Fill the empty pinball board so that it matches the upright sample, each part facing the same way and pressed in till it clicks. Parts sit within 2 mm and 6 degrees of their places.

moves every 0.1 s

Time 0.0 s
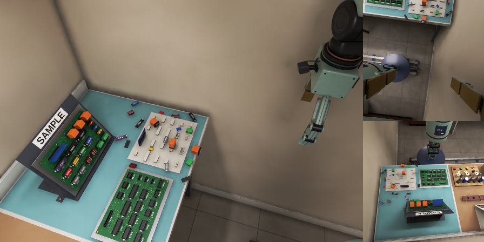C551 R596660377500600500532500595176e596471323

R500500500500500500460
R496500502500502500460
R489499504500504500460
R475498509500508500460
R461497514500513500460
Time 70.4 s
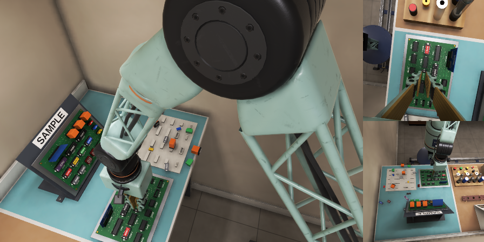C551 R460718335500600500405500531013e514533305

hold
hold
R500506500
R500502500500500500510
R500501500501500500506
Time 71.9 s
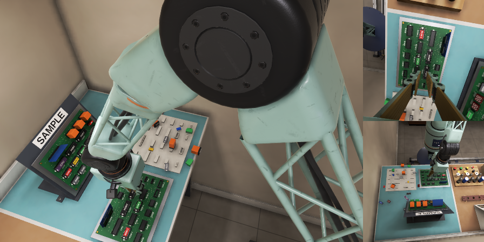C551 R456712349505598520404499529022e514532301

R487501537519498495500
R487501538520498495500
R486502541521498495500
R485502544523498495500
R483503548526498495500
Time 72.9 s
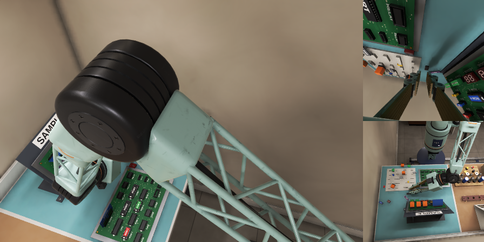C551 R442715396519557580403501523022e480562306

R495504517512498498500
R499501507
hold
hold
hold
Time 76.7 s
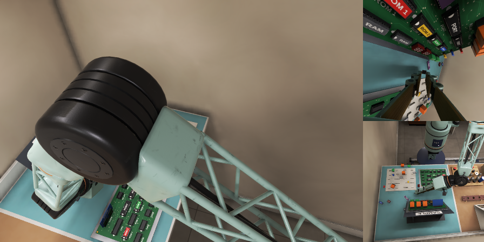C551 R434714383521560577512420559015e476563298

R495500487503523528500
R495499487504524528500
R495499487504524528500
R495500488504524527500
R496500488504525527500
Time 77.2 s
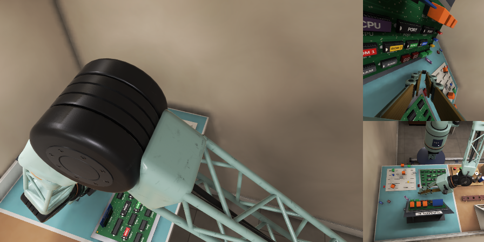C551 R432714376522565573573439532015e477561295

R495500487504525527500
R494499487504525526500
R494501487504525526500
R495505487504525525500
R496511488504523523500
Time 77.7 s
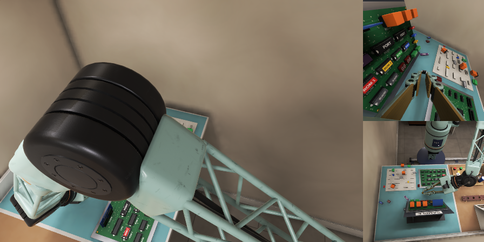C551 R428715369523569568597482486015e477560292

R496518491503520519500
R498516494502514513500
R499511496501507507500
R500506498500503503500
R500504500
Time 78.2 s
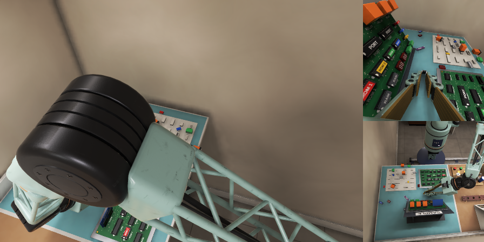C551 R428721367523571567595500467015e473564292

hold
R500501500
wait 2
R499500499496500502500
R499500497491500503500
R499501496485499505500
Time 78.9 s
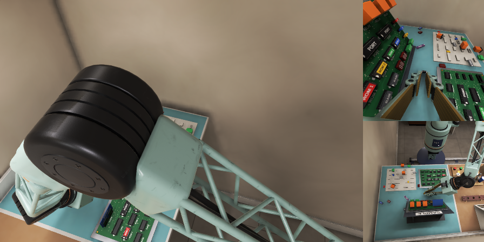C551 R427721366521577560595499467016e476562293

R499502495481499506500
R499501496478500507500
R499502496477500507500
R500502498477500508500
R500503500477500508500
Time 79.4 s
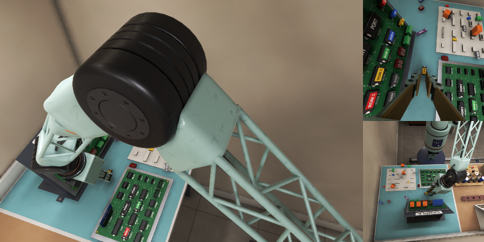C551 R427721363510596528595499468016e488553305

R500503502479500507500
R500504502481500507500
R500503501484500506500
R500502502489500504500
R500502500493500502500
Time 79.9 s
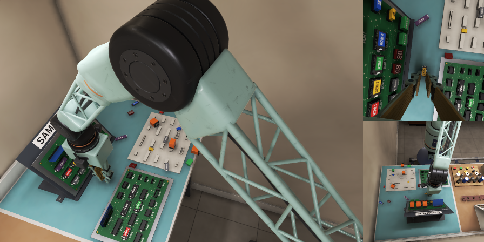C551 R427722364501600502595500468015e496553319

hold
hold
R500501500
R500501500500500500505
hold
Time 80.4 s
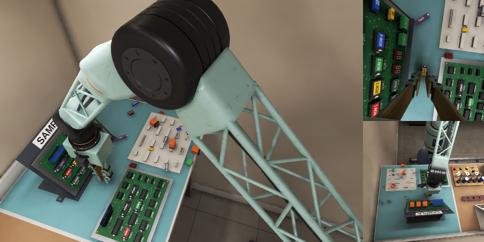C551 R427722364500600500595500467017e496553320

hold
R500500500
hold
hold
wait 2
R502499505
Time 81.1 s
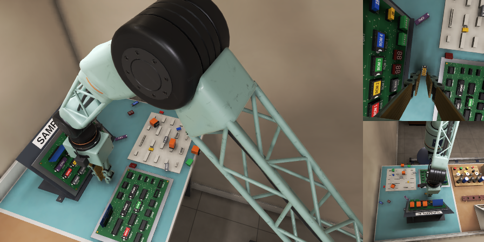C551 R427722364500600500595500468020e496553320

R504499510
R504499511
R503499508
R501499504
R500500501
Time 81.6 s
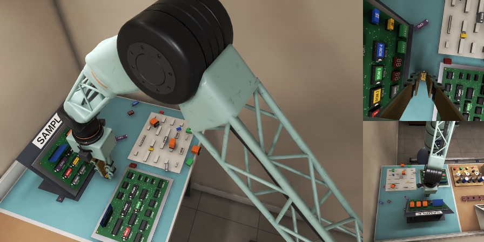C551 R428722368500600500595500468020e498553323

R500501500
R500500500500500500490
R500500500
hold
hold
